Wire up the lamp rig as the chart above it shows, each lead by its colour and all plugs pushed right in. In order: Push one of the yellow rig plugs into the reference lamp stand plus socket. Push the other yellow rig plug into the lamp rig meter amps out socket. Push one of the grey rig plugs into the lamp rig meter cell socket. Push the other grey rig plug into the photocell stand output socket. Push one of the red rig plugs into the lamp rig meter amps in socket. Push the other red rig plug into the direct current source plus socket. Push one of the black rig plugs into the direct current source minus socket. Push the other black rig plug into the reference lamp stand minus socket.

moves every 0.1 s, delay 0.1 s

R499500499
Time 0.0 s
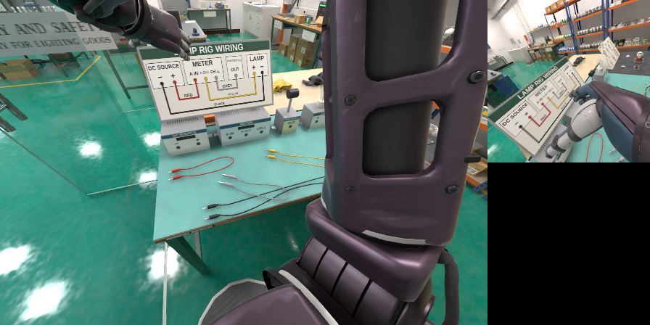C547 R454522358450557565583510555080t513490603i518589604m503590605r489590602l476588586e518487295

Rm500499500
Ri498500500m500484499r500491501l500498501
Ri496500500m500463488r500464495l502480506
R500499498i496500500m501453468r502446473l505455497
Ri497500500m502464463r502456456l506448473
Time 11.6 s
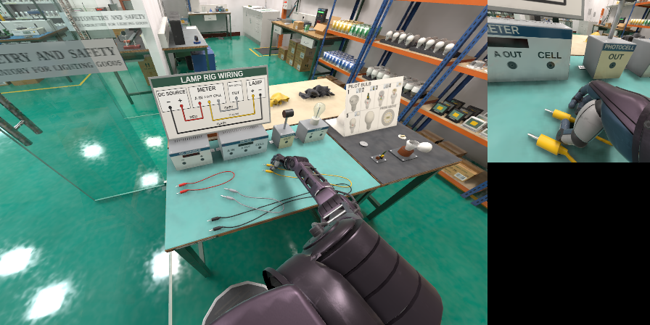C547 R535661392444582511521501598012t514522590i514557592m505537562r491534556l482533550e565607300

R499500499
hold
hold
Rt500505500i500495500
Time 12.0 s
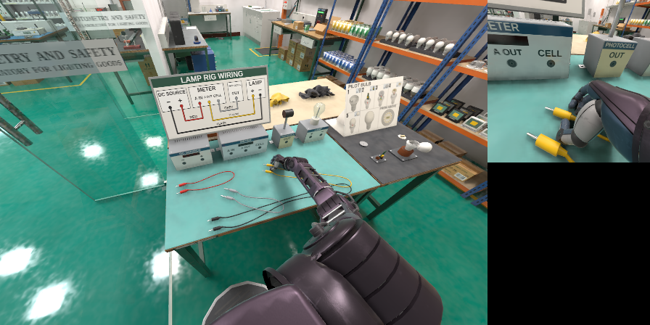C547 R535661392444582512521500598012t514522590i514557591m505537562r491534556l482533550e565608301

R499499498
hold
Ri500495500
R500500499i500495500
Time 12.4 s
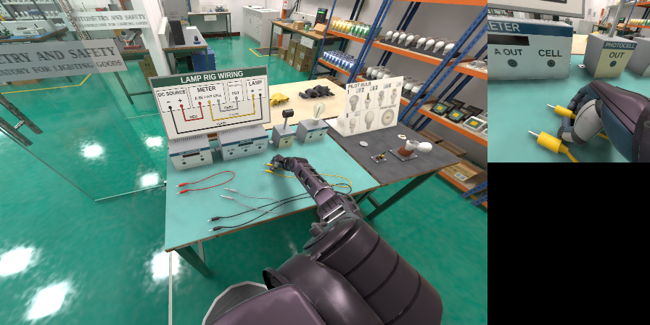C547 R535661392444582512521500598005t514526591i515552592m505537562r491534556l482533550e565608300

Rt500496500i501495500
Rt501502498i501497498
R499499499t501512494i502490493m500500498r500500498l500500498
R499496499t503521489i504484488m500500497
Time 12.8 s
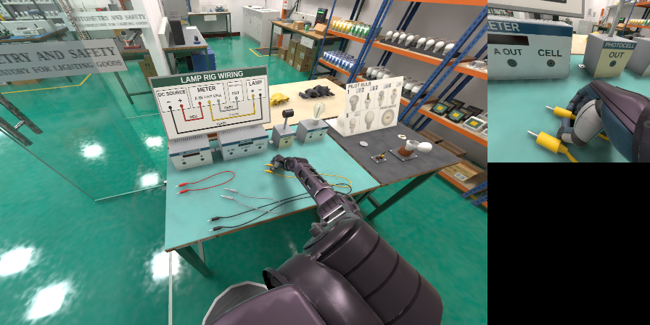C547 R535661392444582512521500598004t515525590i516548591m505537562r491534556l482533550e565608300

R499490499t503521488i504483488r500500497l501500498
R499479499t503519490m500500497l501501498
R499469498t502514493i503486492r500500498
R499464498t501509496i502490495m500500497r500500498l500500498
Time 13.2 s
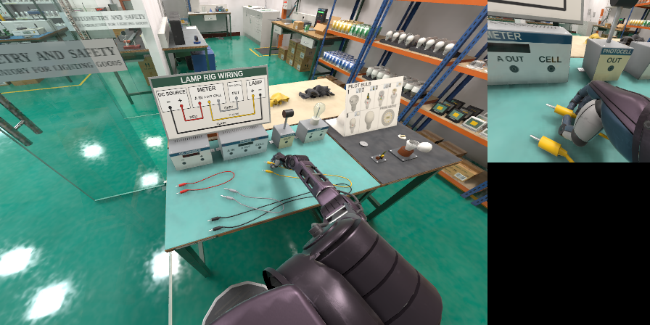C547 R535656392444582512521500598001t515529589i515548591m505537558r492534553l482534547e567607299

R499464498t501511495i502488494r500500498l500500498
R498476499t502513493i503486492m500500497r500500498
Rt503516491i503484489r500500498l500500498
Rt503515492i502485490m500500498r500500498
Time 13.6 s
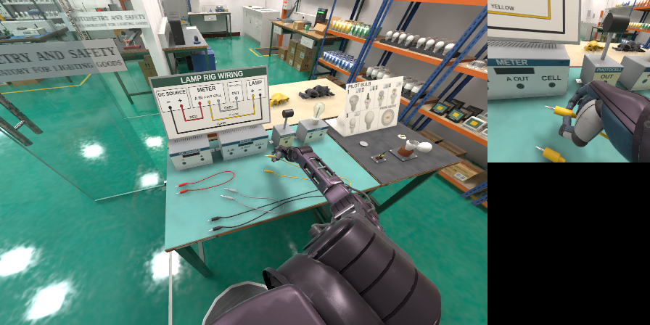C547 R535645392445582512521500598001t514528590i516548591m505537555r492534550l482534545e572604299

Rt502510495i502490494m500500498r500501498l500501498
Rt502509496i502491495m500501498r500501498
hold
Rr500501499l500501499
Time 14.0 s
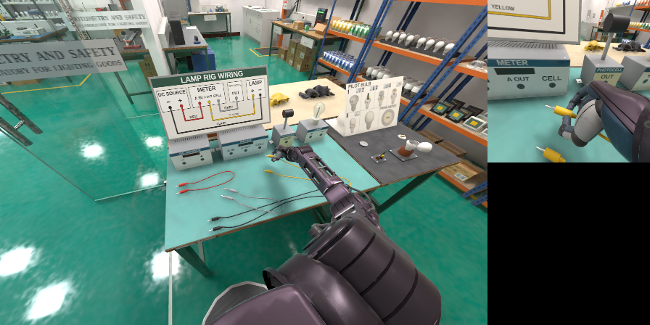C547 R535645392444582512521500598002t514528590i517548591m505537553r492534548l482535543e572603299

hold
B499495500
B498487500
B496477500
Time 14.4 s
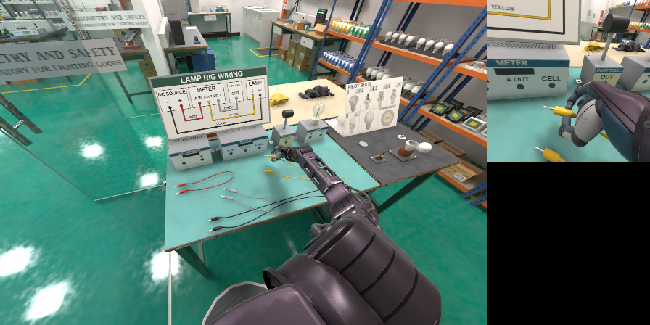C547 R535645392445582512521500598002t514528590i518548591m505538553r492535547l481535543e573603299

Rr500501499 B494467500
B493459500
B492452500
B491448500
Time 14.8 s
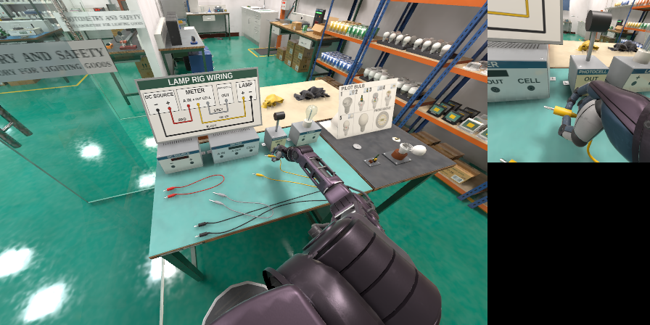C547 R535645392444582512521500598002t514528590i518548591m505538553r492536547l481535542e570603298

B490445500
B491445500
B491446500
B491449500
